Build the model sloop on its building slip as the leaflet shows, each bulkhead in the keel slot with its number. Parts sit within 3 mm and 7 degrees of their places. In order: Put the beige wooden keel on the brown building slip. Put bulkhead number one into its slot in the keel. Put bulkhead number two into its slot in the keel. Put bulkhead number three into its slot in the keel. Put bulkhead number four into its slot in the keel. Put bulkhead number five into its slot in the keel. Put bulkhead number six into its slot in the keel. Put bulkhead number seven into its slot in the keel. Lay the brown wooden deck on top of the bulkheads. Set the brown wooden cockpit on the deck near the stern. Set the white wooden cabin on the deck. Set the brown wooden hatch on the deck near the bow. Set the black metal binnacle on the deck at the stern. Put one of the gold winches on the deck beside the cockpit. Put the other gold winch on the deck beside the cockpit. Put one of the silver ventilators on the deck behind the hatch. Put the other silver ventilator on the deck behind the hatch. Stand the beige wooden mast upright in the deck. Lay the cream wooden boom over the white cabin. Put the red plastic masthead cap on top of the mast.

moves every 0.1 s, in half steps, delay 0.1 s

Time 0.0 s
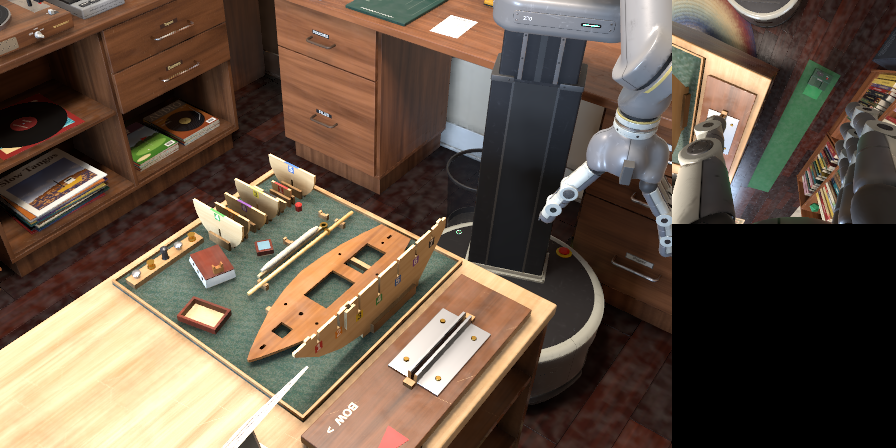C540 R606691469500600500595500468153t500408676i530590678m500590678r470590678e608563548

hold
B500500497
B501500489
B502500478
R496500500 B503500468
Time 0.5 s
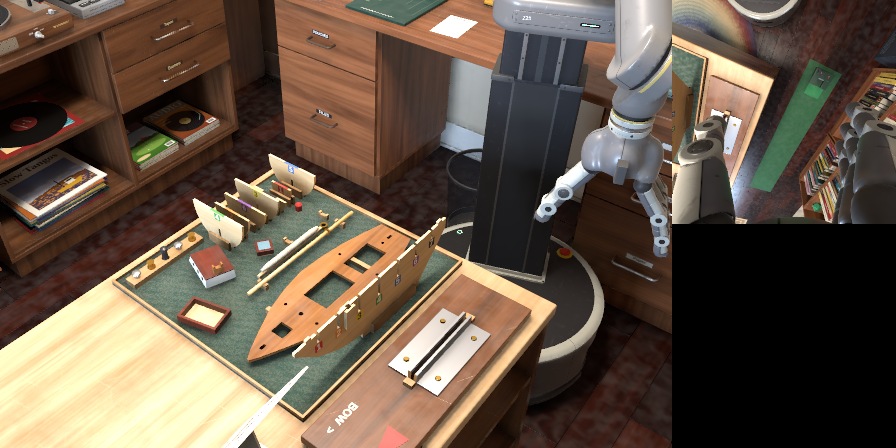C540 R601691469500600500594500465153t500408676i530590678m500590678r470590678e605562548

B503500458
B504500449
R496500502 B505500441
B506500433
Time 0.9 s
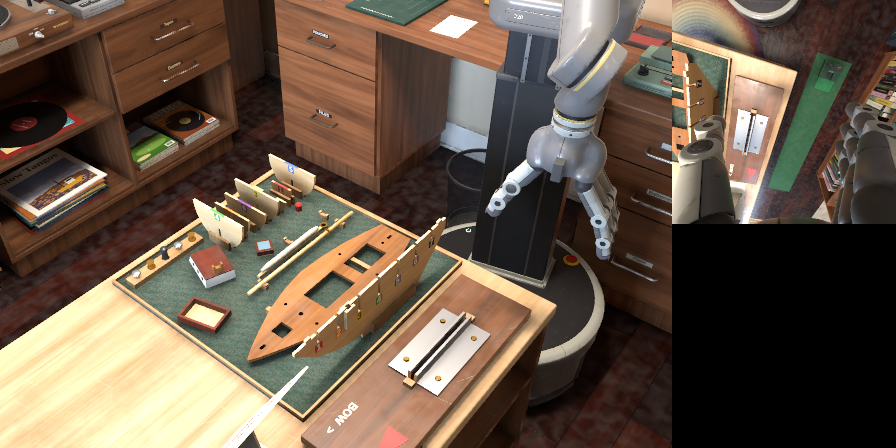C540 R577691471499600500588501452153t500408676i530590678m500590678r470590678e591562550

B506500428
R478500511 B507500424
B507500422
B506500422
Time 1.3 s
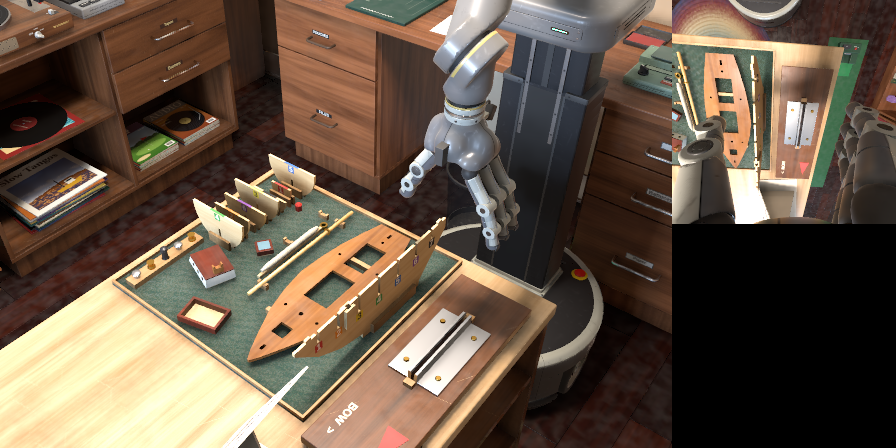C540 R537690484500600500574500433153t500408676i530590678m500590678r470590678e570562556

B506499423
B506499425
B506499428
B505499433
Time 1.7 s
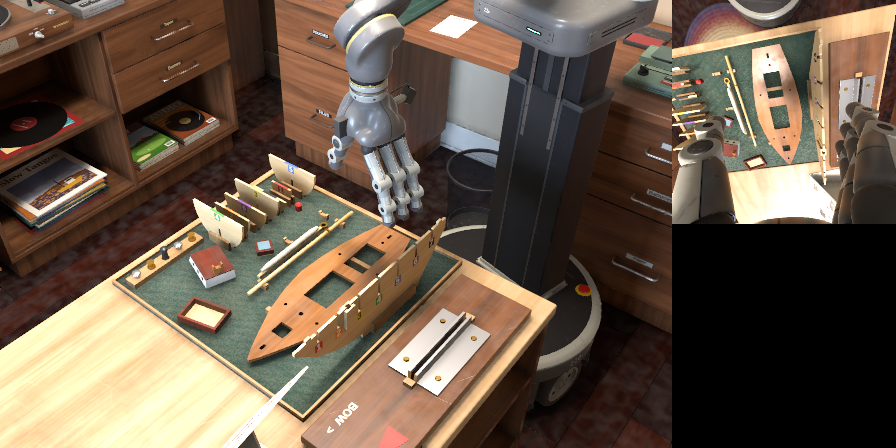C540 R503691503500600500557500418153t500408676i530590678m500590678r470590678e552562567

B505500440
B504500448
B504500456
B503500465
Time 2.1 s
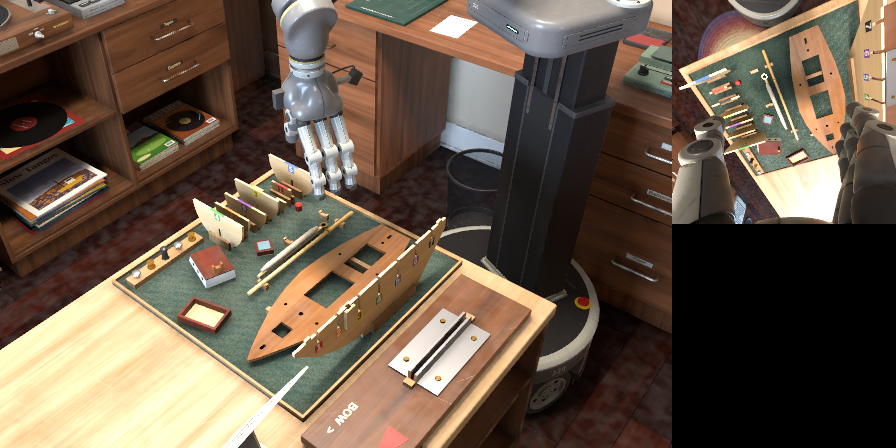C540 R483691522500600500542500409153t500408676i530590678m500590678r470590678e541562576

R502502500 B502500476
R502502498 B501500487
hold
hold
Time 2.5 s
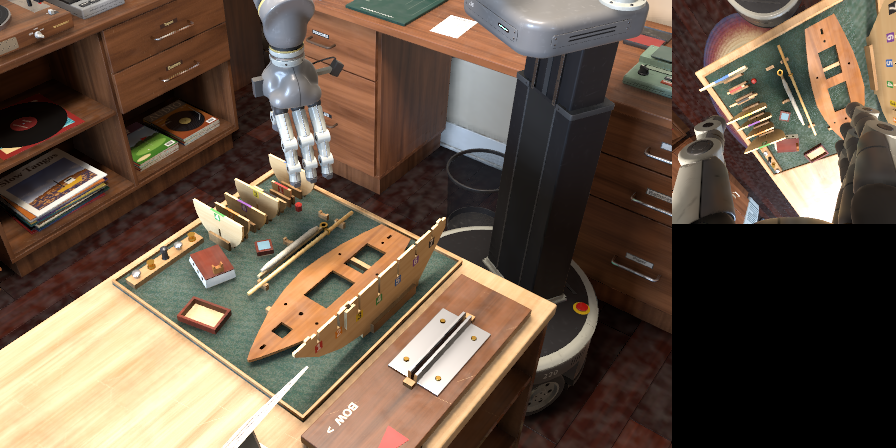C540 R478691527500600500538500408153t500408676i530590678m500590678r470590678e538562579

hold
hold
B503500501
B512500503
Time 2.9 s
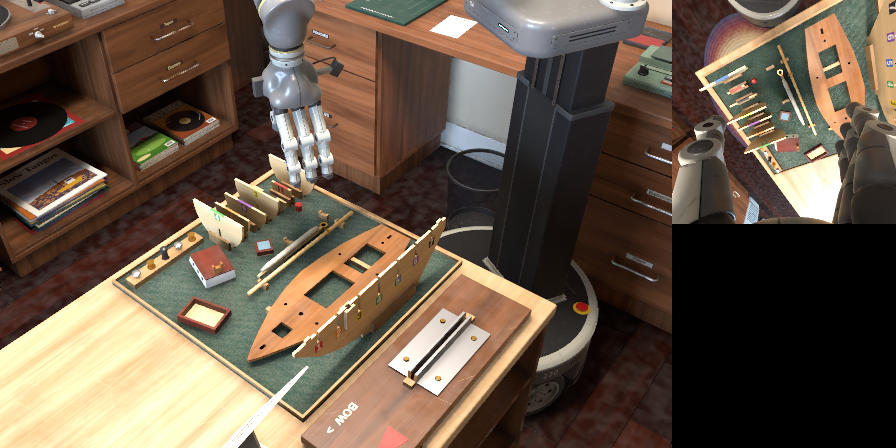C540 R478691527500600500538500408153t500408676i530590678m500590678r470590678e538562579

B526500506
B540500510
B550501513
B556501514
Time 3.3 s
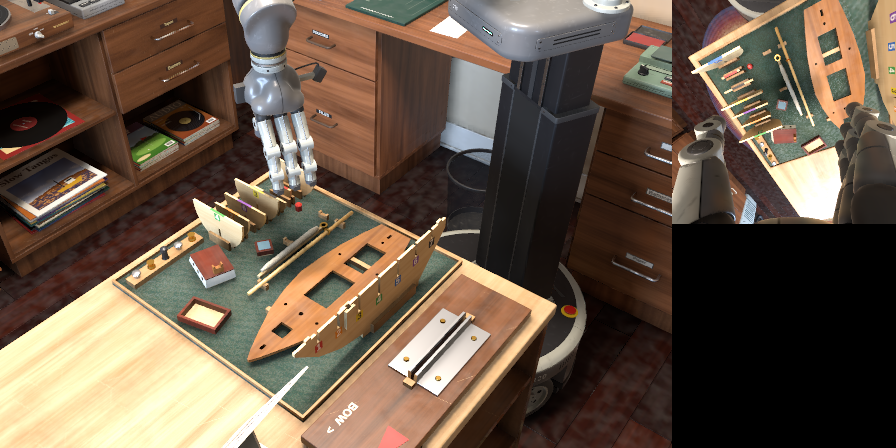C540 R467690518500600499541500409153t500408676i530590678m500590678r470590678e525562570

B559501513
B557501514
B551501513
B541500510
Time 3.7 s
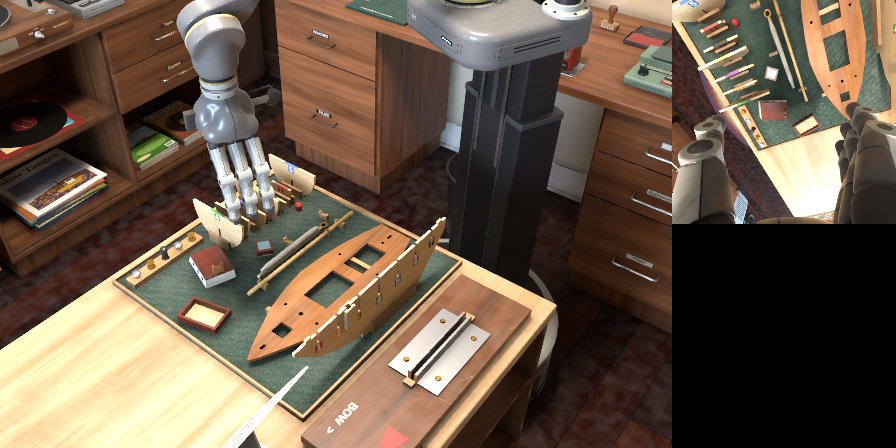C540 R448691500500600501545501411153t500408676i530590678m500590678r470590678e504564555

B530500509
B516500506
hold
hold
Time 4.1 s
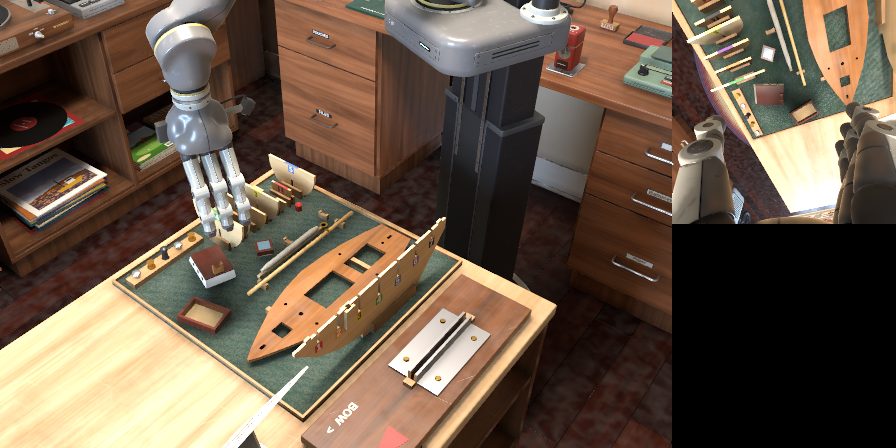C540 R443691495500600500546500411153t500408676i530590678m500590678r470590678e498564550

hold
hold
hold
hold
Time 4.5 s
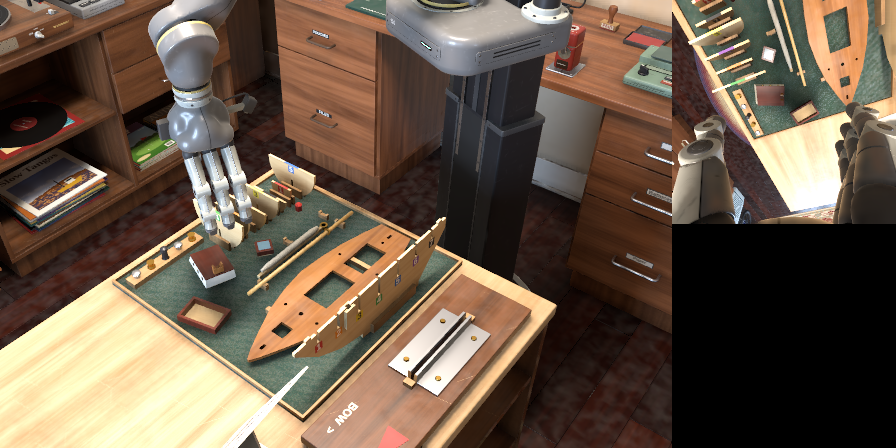C540 R443691496500600500546500411153t500408676i530590678m500590678r470590678e498564550

hold
hold
hold
R504504498t500501500i500499500m500499500r500499500
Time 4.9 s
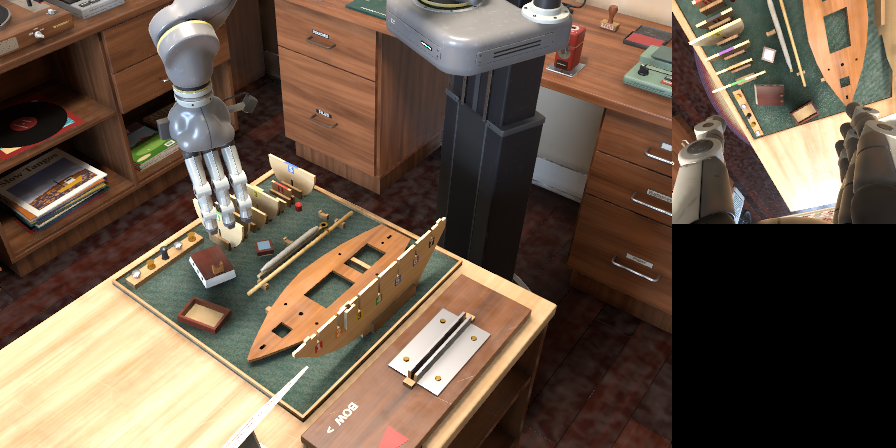C540 R443691496500600500546500411153t500408676i530590678m500590678r470590678e498564550

R532512489498496500500t500509500i500491500m500491500r500491500
R565520476498492498500t500512500i500488500m500488500r500488500
R589526469496488498500t500511499i500489499m500489499r500489499
R601528465496484498500t500508499i500490499m500490499r500490499
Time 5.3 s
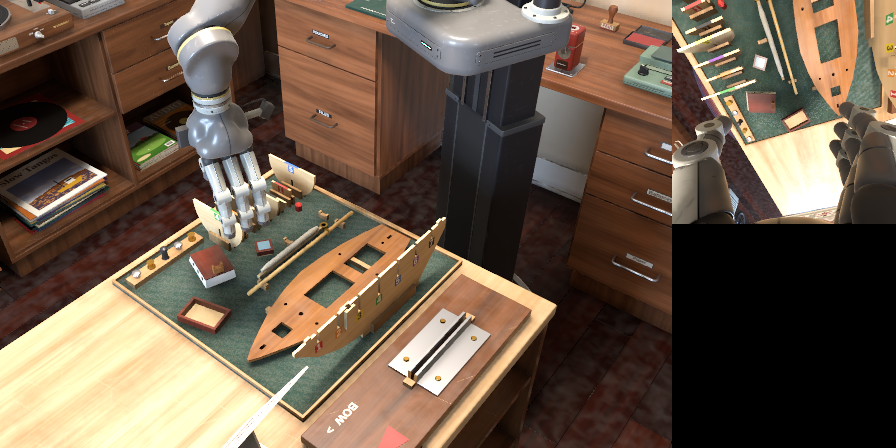C540 R456694491501600498551498414136t500419676i530578678m500578678r470578678e502562549

R603530467496482496500t500507500i500489500m500489500r500489500
R605530465494482496500t500506500i500488500m500488500r500488500
R605530463494482496500t500507500i500488500m500488500r500488500
R603530465496482494500t500508500i500488500m500488500r500488500
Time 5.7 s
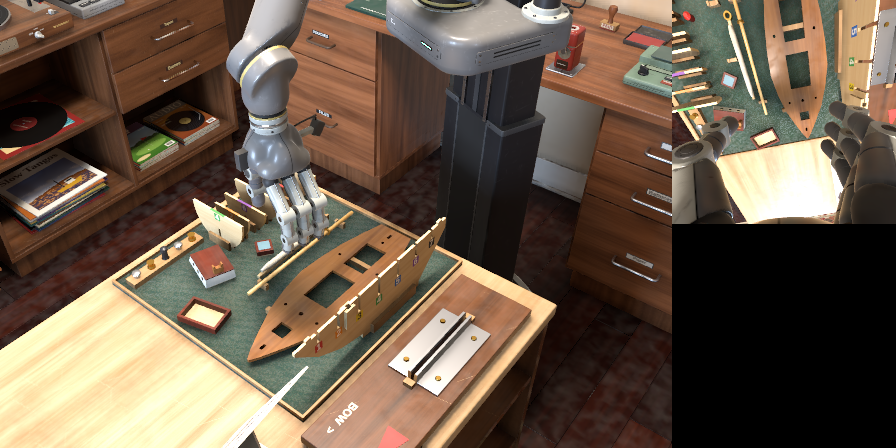C540 R479700484503600495562494422114t500427676i530564678m500564678r470564678e508560545

R603530465496484494500t500508499i500488500m500488500r500488500
R603530465494484496500t500509499i500488500m500488500r500488500
R605530465494482496500t500510500i500488500m500488500r500488500
R601530467496484494500t500510500i500488500m500488500r500488500
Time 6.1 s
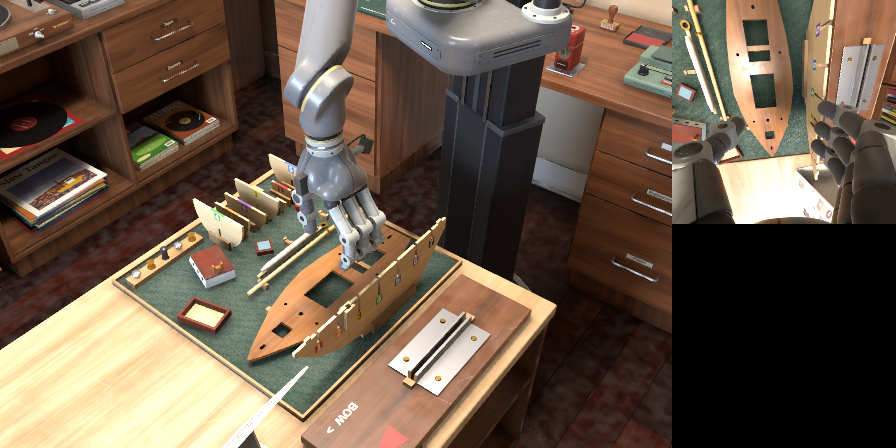C540 R503706476507599492571489431089t500436676i530549678m500549678r470549678e513562540

R583524470496486494500t500511500i500488500m500488500r500488500
R557518480498490496500t500511500i500488500m500488500r500488500
R528512491t500510500i500488500m500488500r500488500
R508510496t500512500i500488500m500488500r500488500
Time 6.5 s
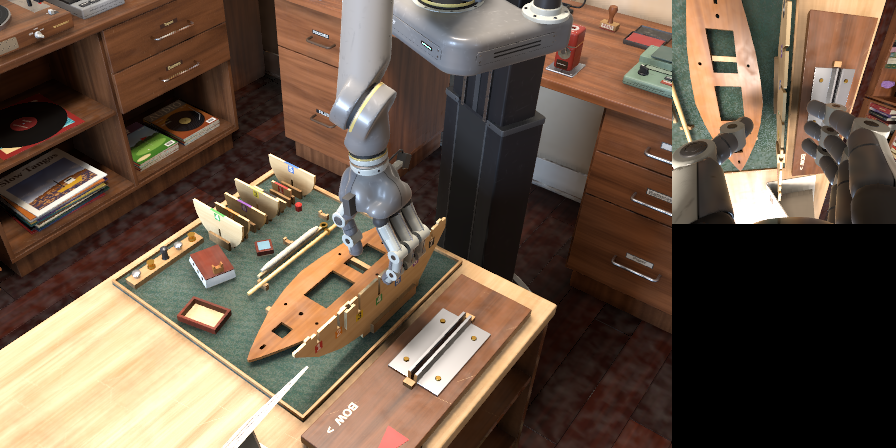C540 R517710471510599492576487437063t500449676i530534678m500534678r470534678e516564535

R496508498t500512500i500488500m500488500r500488500
R496506500t500512500i500495500m500495500r500495500
Rt500512500i500495500m500495500r500495500
Rt500512500i500497500m500497500r500497500
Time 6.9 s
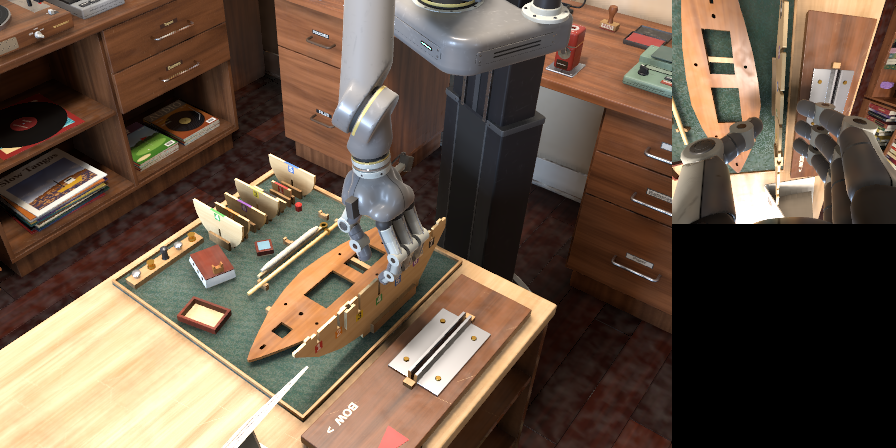C540 R517711471511599492576486436040t500462676i530525678m500525678r470525678e516565535

Rt500513500i500497500m500497500r500497500
R496504498t500502500
Rt500509497i500494498m500494498r500494498
Rt500502500i500499500m500499500r500499500
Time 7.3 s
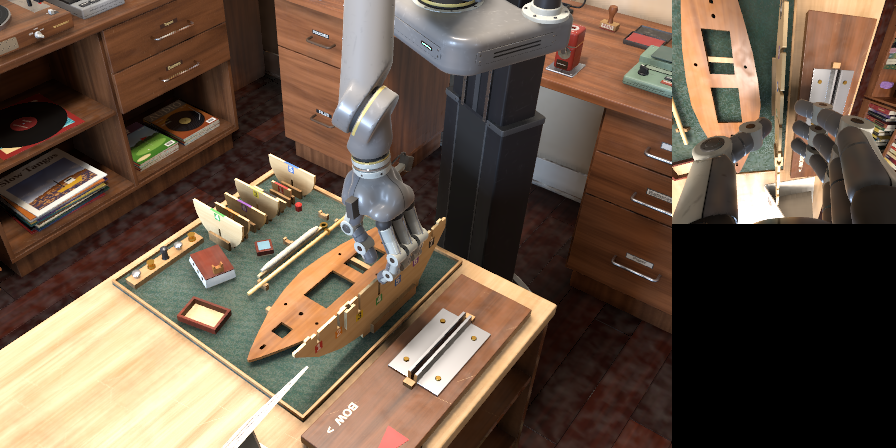C540 R517711471511599492576486436026t500471676i530521678m500521678r470521678e516565535

R498518500t500510497i500496499m500496499r500496499
R498550498498500500500t500500501i500502501m500502501r500502501
R498562498t500505499i500498500m500498500r500498500e507526474
R498544498t500499502i500503501m500503501r500503501e511514482
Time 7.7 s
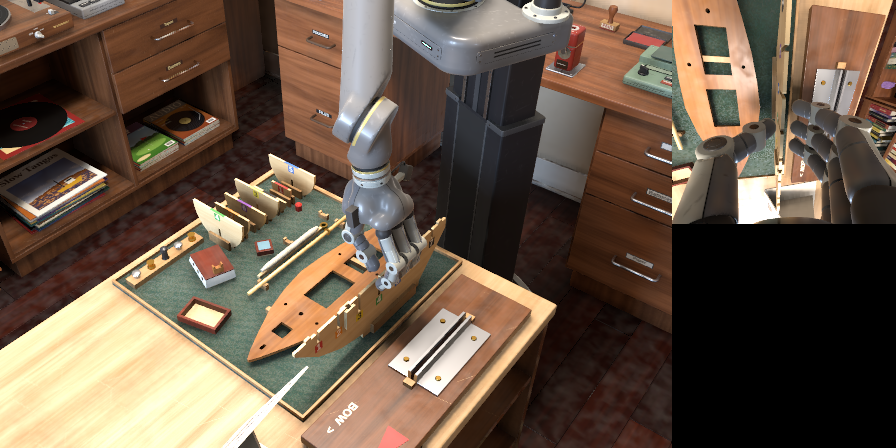C540 R517719471511599491576486436020t500477675i530519678m500519678r470519678e515570531

R498518498e510500494
R498506502t500499501e510492500
Ri500501500m500501500r500501500e510490502
R498504498
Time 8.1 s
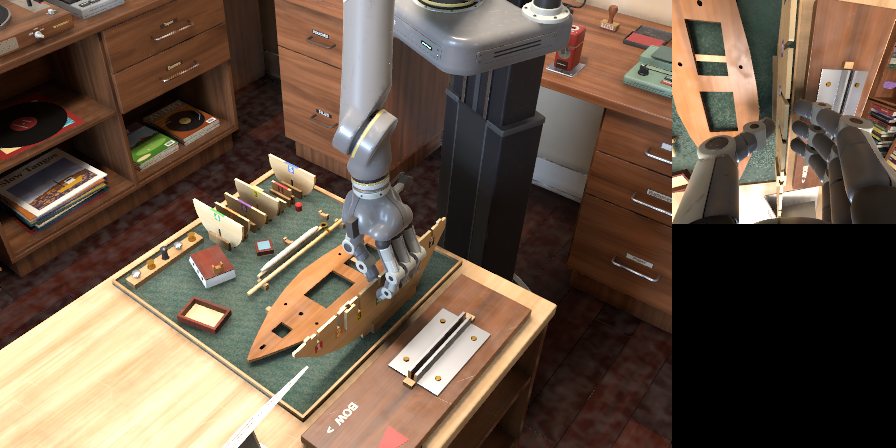C540 R517721471511599491576486437022t500476676i530521678m500521678r470521678e515571530

hold
Rt500505500i500495500m500495500r500495500
R498504500
Rt500505500i500495500m500495500r500495500
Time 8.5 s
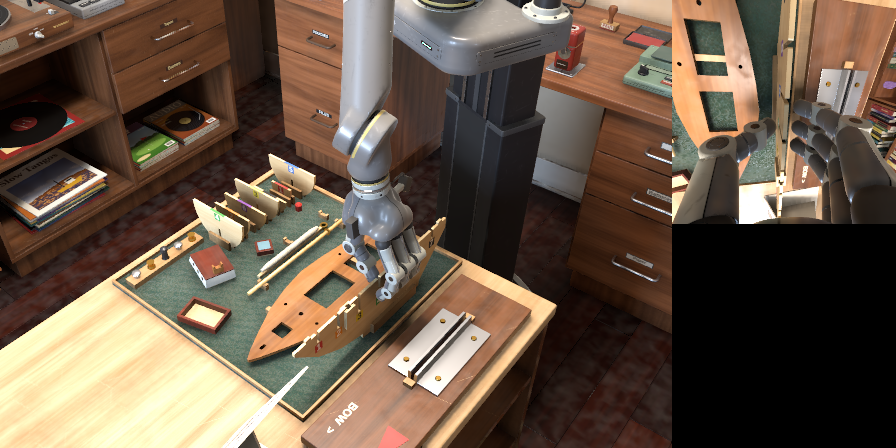C540 R517721471511599491576486437018t500478676i530519678m500519678r470519678e515571530

Rt500505500i500495500m500495500r500495500
Rt500505500i500495500m500495500r500495500
Rt500505500i500495500m500495500r500495500
Rt500505500i500495500m500495500r500495500
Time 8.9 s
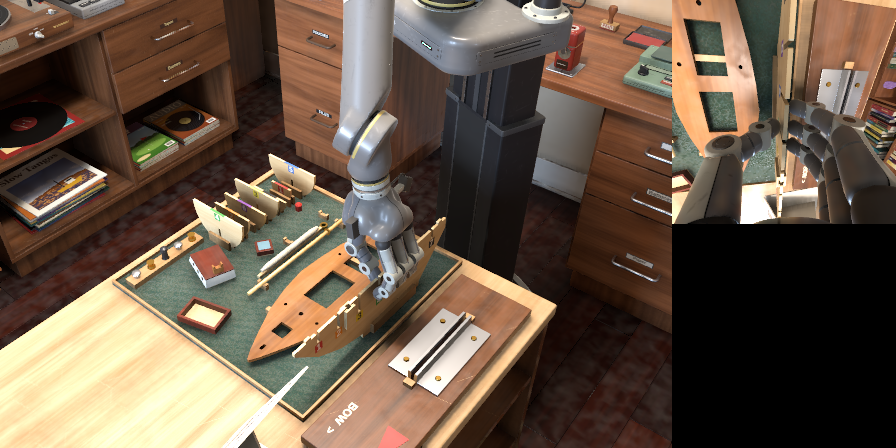C540 R517721471511599491576486437005t500485676i530513678m500513678r470513678e515571530

Rt500505500i500495500m500495500r500495500
Rt500502499i500499499m500499499r500499499
R498498500t500507497i500497498m500497498r500497498
R498486500t500511494i500495497m500495497r500495497
R498466498t500511495
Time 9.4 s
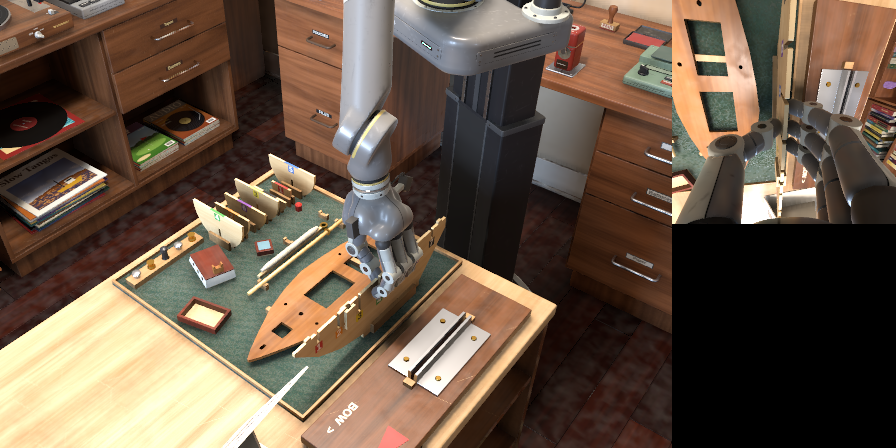C540 R517721471511599491576486437002t500486676i530511678m500511678r470511678e515570531

R504456488t500512495i500494498m500494498r500494498
R519460469502500500500t500511495
R534470447504500500500
R546482429506500500500
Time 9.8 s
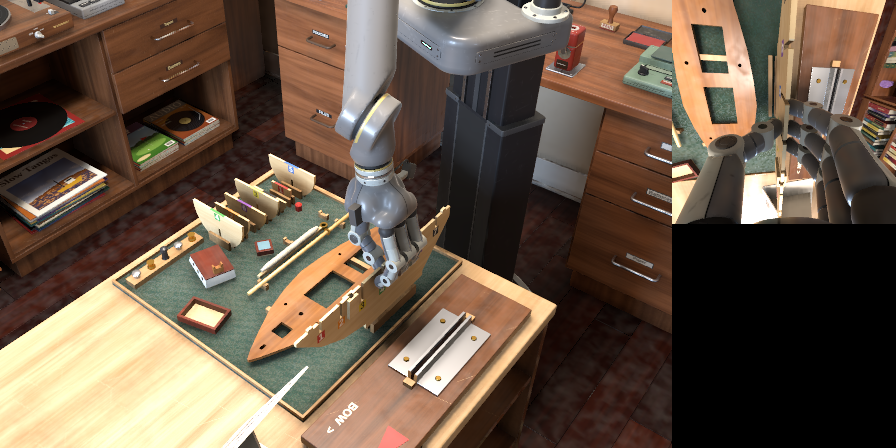C540 R520711467511599491576486436000t500487676i530510678m500510678r470511678e520567531

R554488420506500500500
R556492418504500502500
R550494425504500502500
R538498441
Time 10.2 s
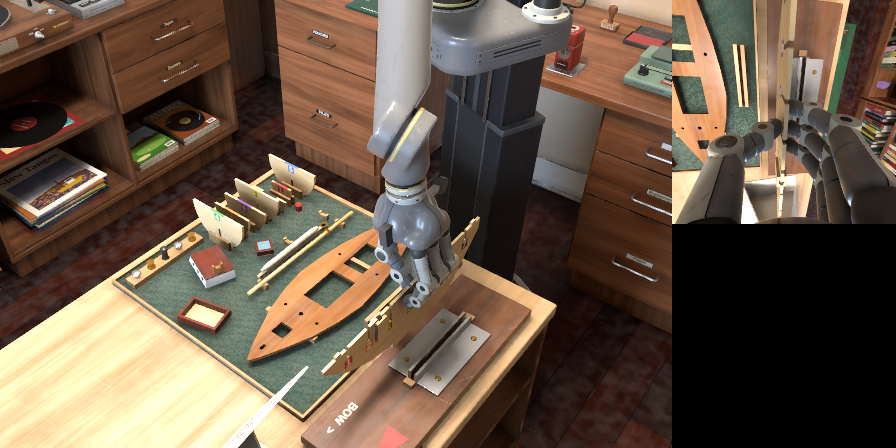C540 R532709450510599495576490436000t500487676i530510678m500510678r470511678e529574522

R521500463
R508504484
R500506496
hold
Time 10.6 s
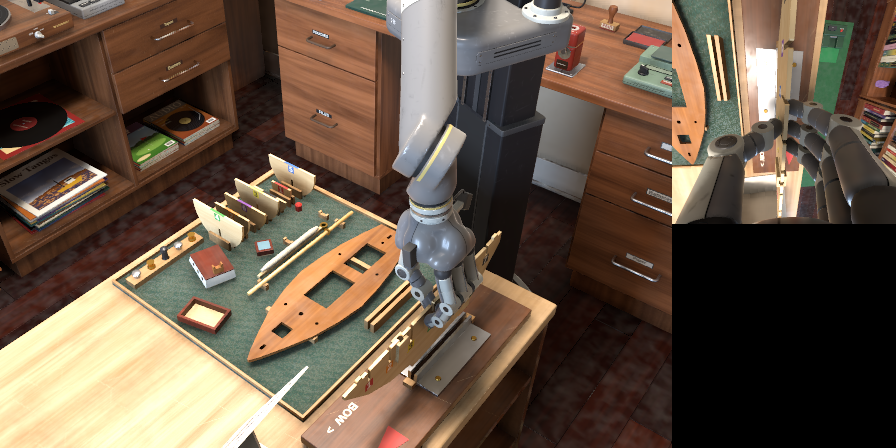C540 R536709443509599496576490436000t500487676i530510678m500510678r470511678e532577520

hold
R498504500
hold
hold
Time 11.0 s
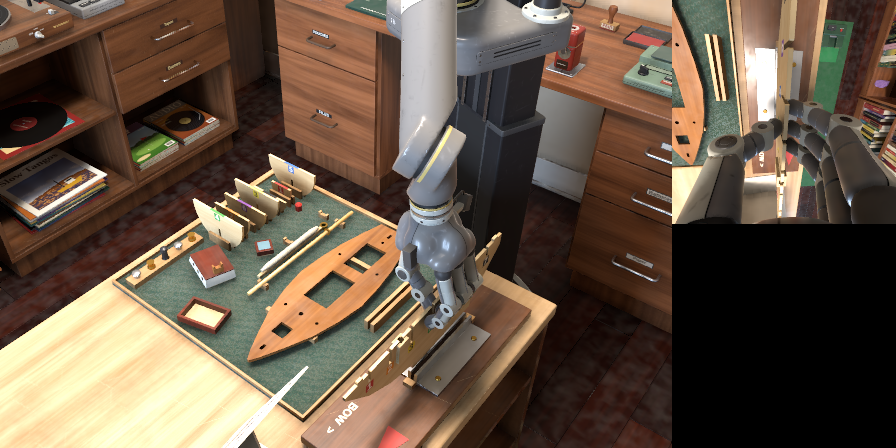C540 R536709443510599496576490436000t500487676i530510678m500510678r470511678e531577520

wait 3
R496502498
hold
R496504498
hold
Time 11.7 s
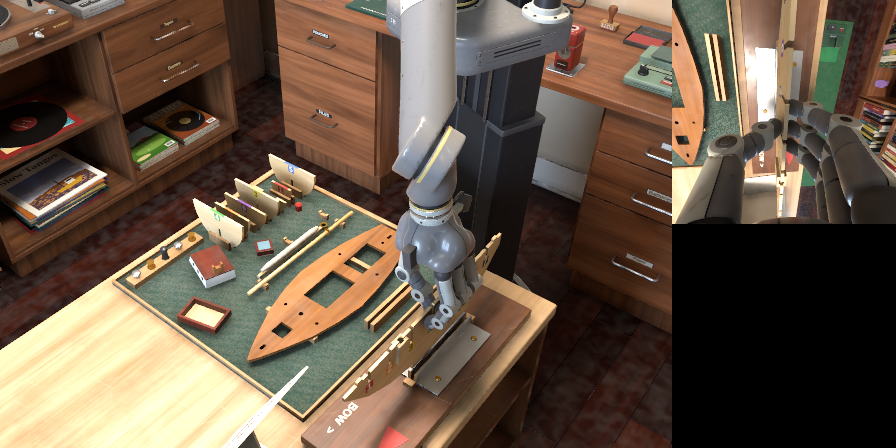C540 R536709443510599496576490436000t500487676i530510678m500510678r470511678e531577520

hold
R496498500498500496500
R496498502496500492500
hold
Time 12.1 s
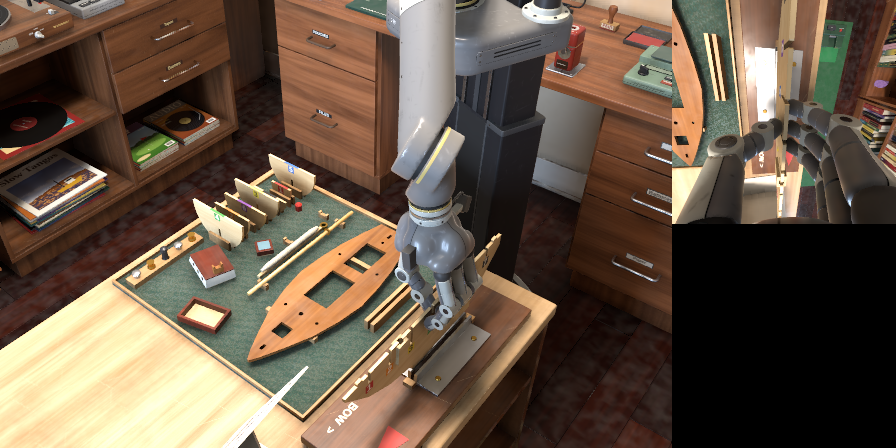C540 R536709443511599495576488436000t500487676i530510678m500510678r470511678e529577520

R498504500
hold
hold
hold
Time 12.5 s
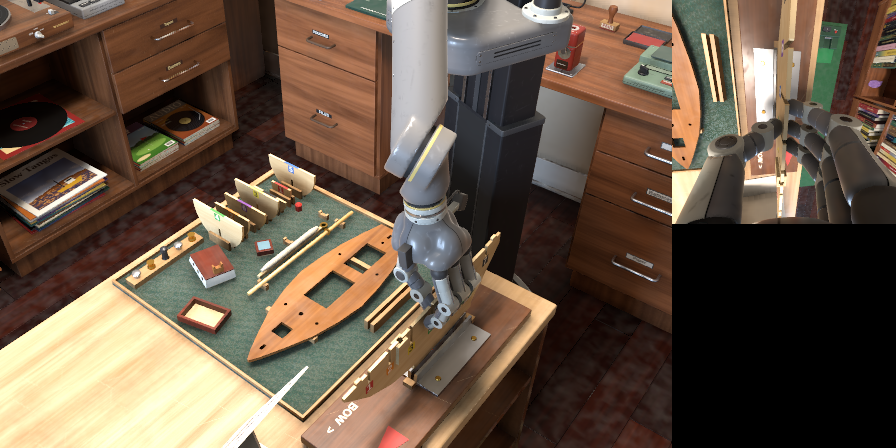C540 R536709443513599494576486436000t500487676i530510678m500510678r470510678e529577520

R496506500
R498508500500500498500
R498508498
R496508498
